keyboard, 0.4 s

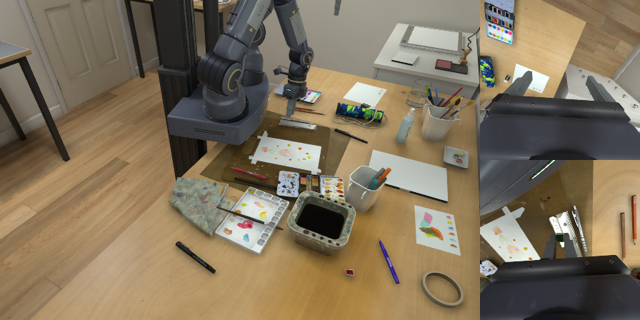R 203 637 1082, -9 99 -14, 54 16 82, 14. L 456 375 1585, 0 100 0, 25 0 97, 110. Base. Camera 1438, 0 63 78, 100 -1 0

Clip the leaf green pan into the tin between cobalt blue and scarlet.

R> d35 w104 k1 q2 x5
